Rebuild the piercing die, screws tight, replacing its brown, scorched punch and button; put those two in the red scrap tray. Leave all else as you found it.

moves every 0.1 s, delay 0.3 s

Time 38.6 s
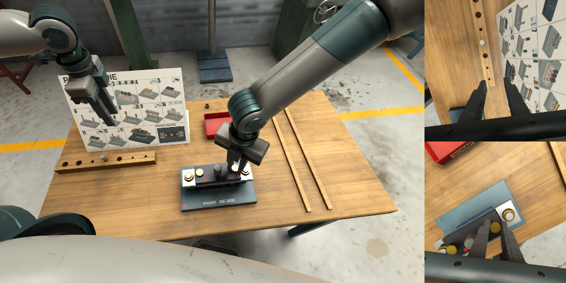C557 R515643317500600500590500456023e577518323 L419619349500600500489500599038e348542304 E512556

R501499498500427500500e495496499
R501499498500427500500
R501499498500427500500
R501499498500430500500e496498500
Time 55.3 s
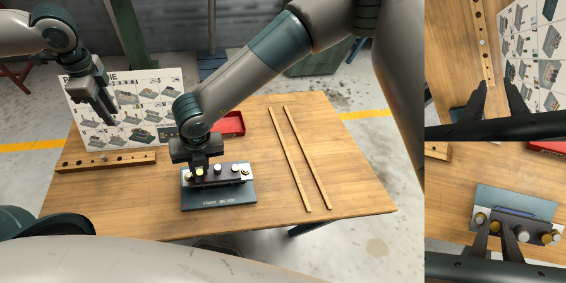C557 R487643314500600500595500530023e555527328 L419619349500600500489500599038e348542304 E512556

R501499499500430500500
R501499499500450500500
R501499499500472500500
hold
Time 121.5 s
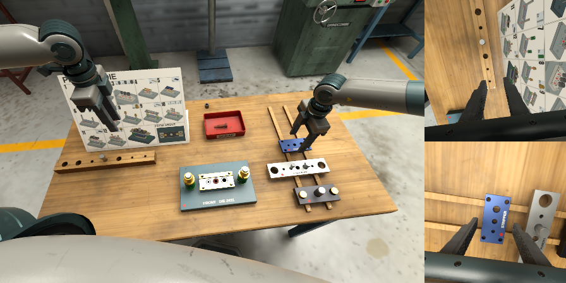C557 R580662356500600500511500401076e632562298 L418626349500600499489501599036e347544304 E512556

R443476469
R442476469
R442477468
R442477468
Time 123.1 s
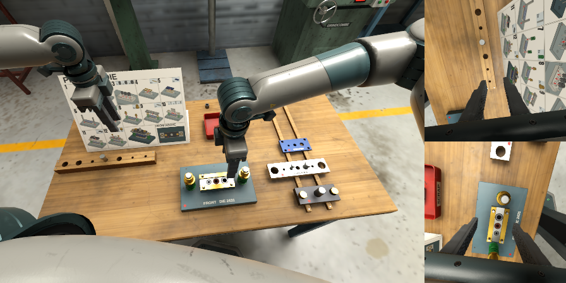C557 R509639320501600500511500401076e591550325 L419626349500600499489501599036e348544304 E512556

R498530497
R500518498
hold
hold
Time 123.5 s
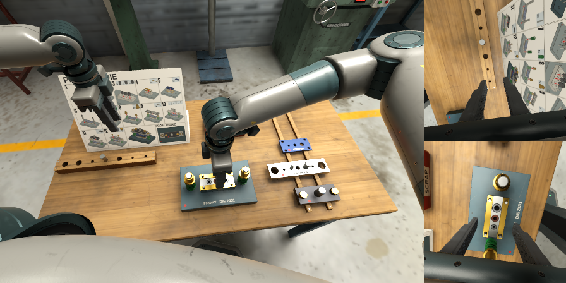C557 R501649315500600500511500401076e582558327 L419626349500600499489501599036e348544304 E512556

hold
hold
R501507499
R501516499
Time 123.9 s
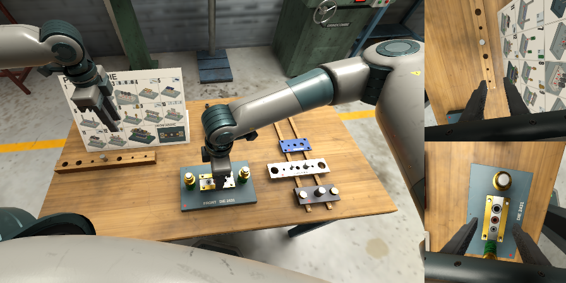C557 R501652315500600500511500401076e581562327 L419626349500600499489501599036e348544304 E512556

R501529499
R500535499e495523498
R500533499
R500525499
R501514499
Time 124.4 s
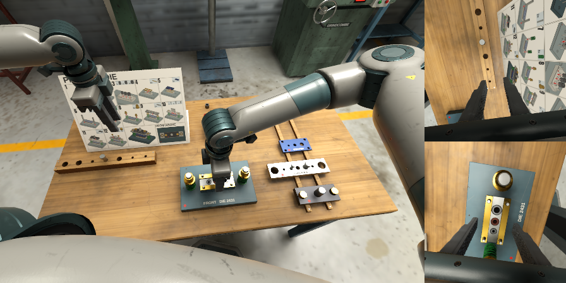C557 R501657315500600500511500401076e581565327 L419626349500600499489501599036e348544304 E512556

hold
hold
R501500499500500500460
R501500499500500500460
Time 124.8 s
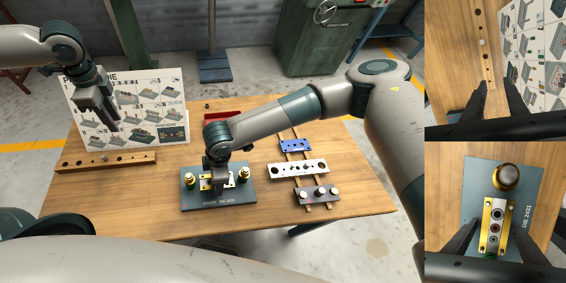C557 R501666315500600500511500401076e580571326 L419626349500600499489501599036e348544304 E512556

R501500499500500500460
hold
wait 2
R500499498501500500460
R500499499501500500490
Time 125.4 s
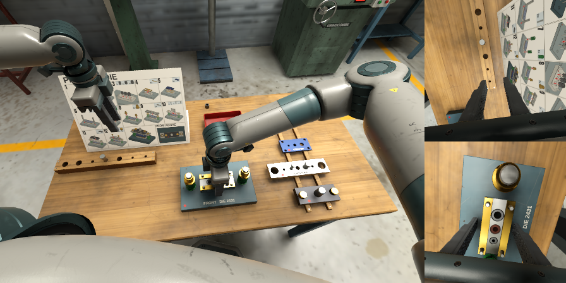C557 R501667315500600500511500401076e580571326 L419626349500600499489501599036e348544304 E512556

R500498499500500500490
R500493499500500500490
R500487499
R500479499
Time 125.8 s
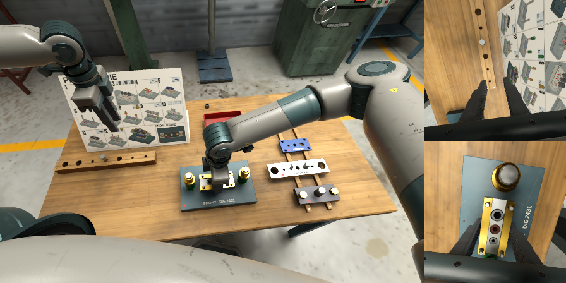C557 R501667315500600500511500401058e580571326 L419626349500600499489501599036e348544304 E512556

R500473499
R500467499
R501467499
R501469499
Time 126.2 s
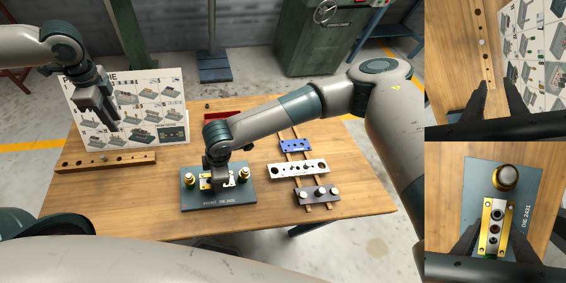C557 R501664315500600500511499401058e580570326 L419626349500600499489501599036e348544304 E512556

R501473499
R501480498
hold
hold
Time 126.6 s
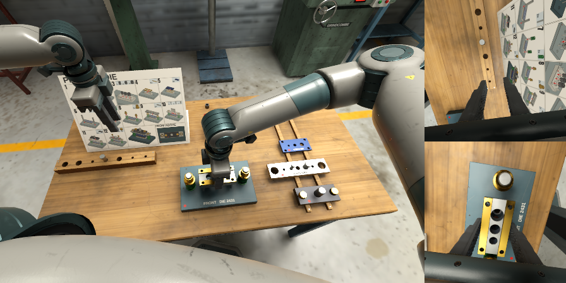C557 R501655315500600500511500401058e581564327 L419626349500600499489501599036e348544304 E512556

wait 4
R500497498
hold
hold
R501484498 L512500494
R501472498e502478501 L525502488
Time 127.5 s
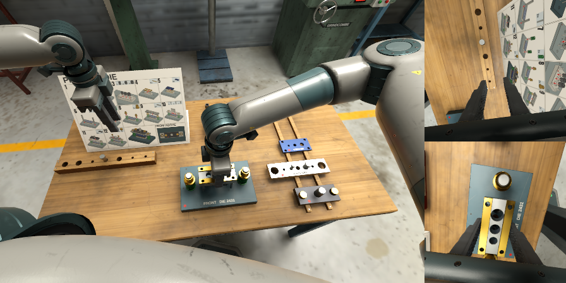C557 R501652315500600500511500401058e581561327 L419626349500600499489501599036e348544304 E512556

R506458499 L544505481
R513454501 L557507476
R528463502 L565508472
R544476504 L569508471
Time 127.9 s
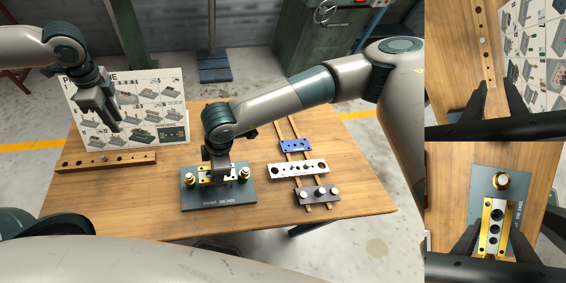C557 R501649315500600500511499401058e582559327 L422627347500600499489501599036e349544306 E512556

R559489505 L569509470e555497554
R567494506e566493472 L570509470e561498554
R571497506e569494466 L569509470e567499552
R572497507 L569508469
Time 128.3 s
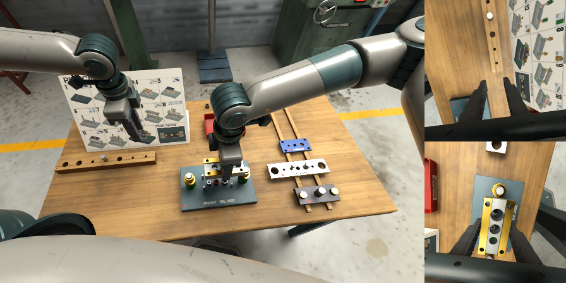C557 R508638316500600500511500401058e590550325 L441630340499600500489500599036e361543321 E512556

R572497506e566492457 L568509469
R572497506e564492453 L569509469
R572497506e560493450 L568509470
R572497507 L568509471
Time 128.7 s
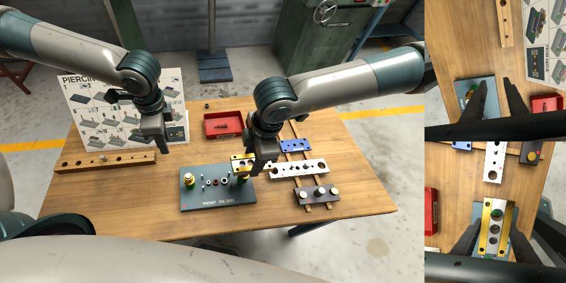C557 R529637318500600500511500401058e611548315 L462633330499600500489500599036e382542338 E512556

R572498507 L562512473
R570498506e545497447 L553516476
R560497505e536496454 L537529482
R547496504e526497464 L521541489
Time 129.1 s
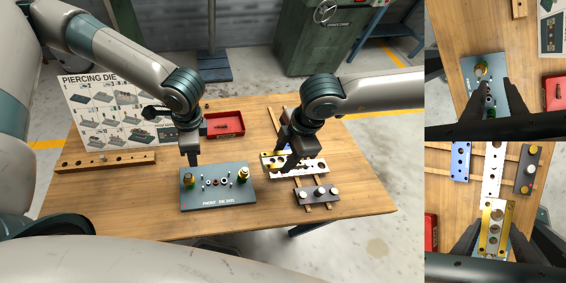C557 R552638321500600500511500401058e631547299 L484636321499600500489500599036e409544350 E512556

R527495503 L508546494
L500542498
L498528499
hold
